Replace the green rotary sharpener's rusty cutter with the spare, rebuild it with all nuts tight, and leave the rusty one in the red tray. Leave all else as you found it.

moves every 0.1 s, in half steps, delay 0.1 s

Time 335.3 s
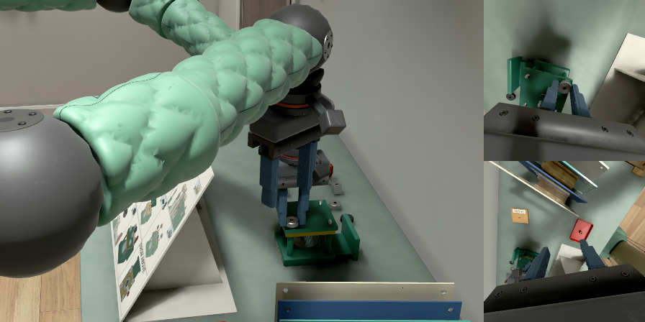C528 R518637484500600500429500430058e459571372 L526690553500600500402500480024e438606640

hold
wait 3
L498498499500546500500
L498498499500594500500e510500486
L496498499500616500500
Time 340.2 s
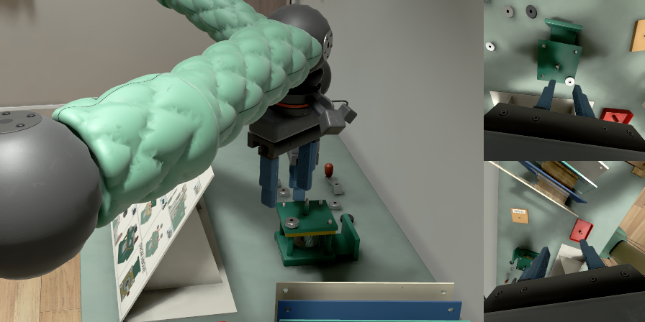C528 R518637484500600500429500430058e459571372 L528678557500600500514500401034e438592642

L526516558500414500500e504520495
L532516568501402498500e501520498
L534518573501394498500e501522496
L536524575500388500500e507528490
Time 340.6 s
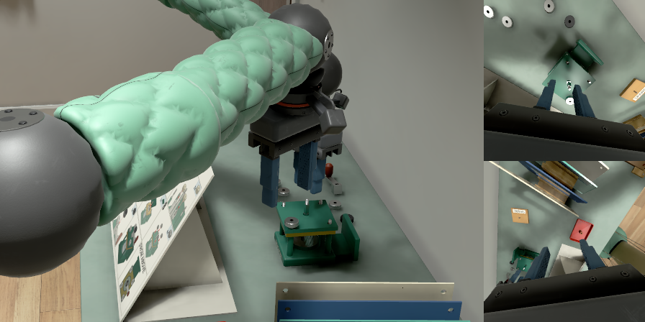C528 R518636484500600500429500430058e459570371 L534680569500600500566500425034e436593644

L538520574500386500500e508524488
L536520574500388500500e513524483
L535520571500392500500e511526484
L532514562501404498500e516522480
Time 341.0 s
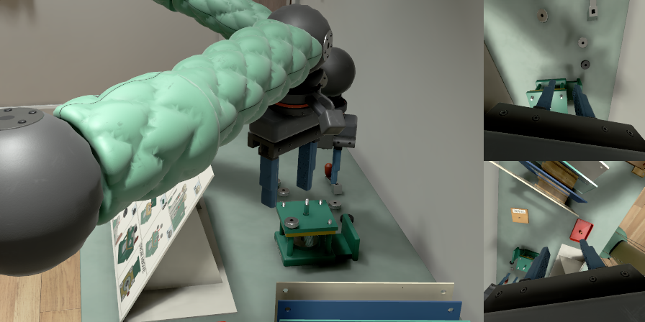C528 R518637484500600500429500430058e459571371 L542686585500600500600500496034e435596645

L526514552502418499500e518524476
L522510544502430501500e518520474
L518516539500440500500e518524474
L516524532501450498500
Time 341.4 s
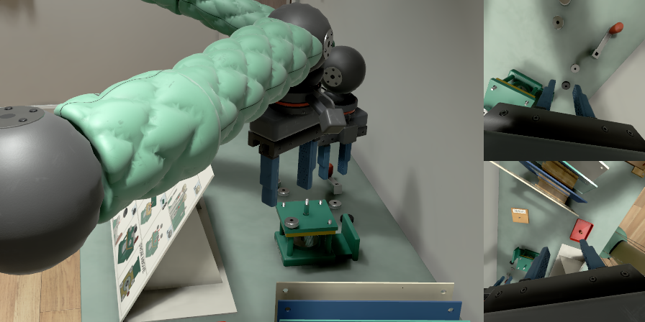C528 R518636484500600500429500430058e459570371 L548689595500600500587500549034e435598645

L513530527501458498500
L504536514500476500500
L500530506
L498516499
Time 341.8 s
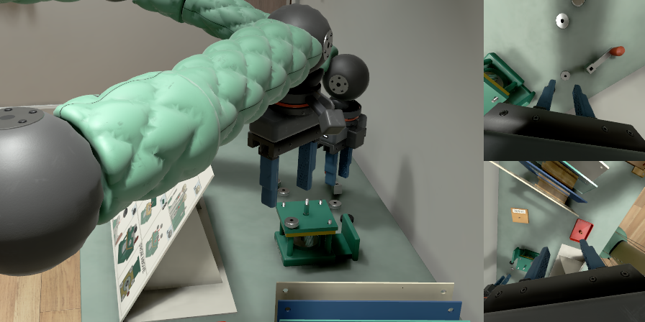C528 R518637484500600500429500430058e459570371 L551695602500600500566500575034e436603643

hold
hold
hold
hold
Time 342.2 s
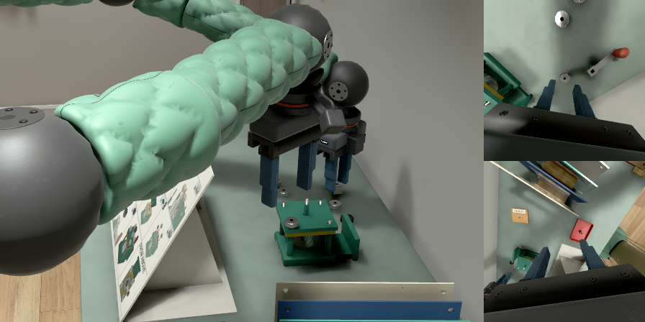C528 R518637484500600500429500430058e459570371 L551699602500600500565500576034e436604643

hold
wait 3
L498512499
L498530499
L496542499e522532467
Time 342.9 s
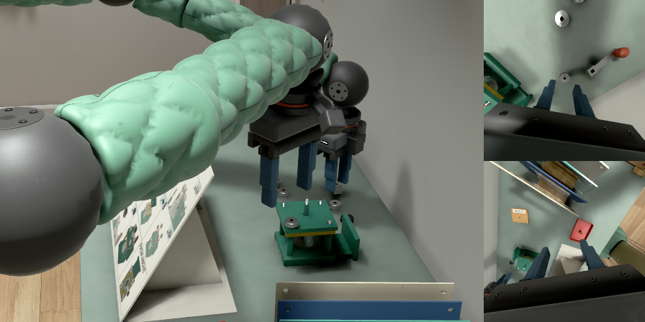C528 R518637484500600500429500430058e459570371 L551700602500600500565500576034e436605643

L498542499
L498534499
L496526499
L496512499
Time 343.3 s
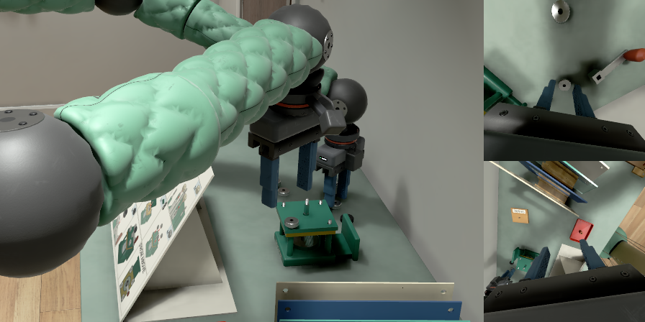C528 R518637484500600500429500430058e459571371 L551709602500600499565501576034e437609641

hold
hold
L498496499502500501484
L498496499
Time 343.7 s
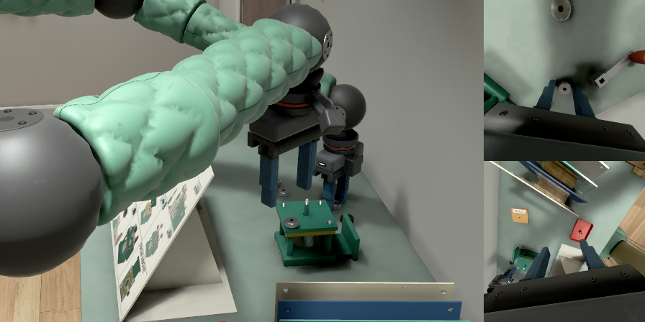C528 R518637484500600500429500430058e459571371 L551711602500600500565500576034e437610640

hold
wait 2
L498494499500500500492
hold
hold
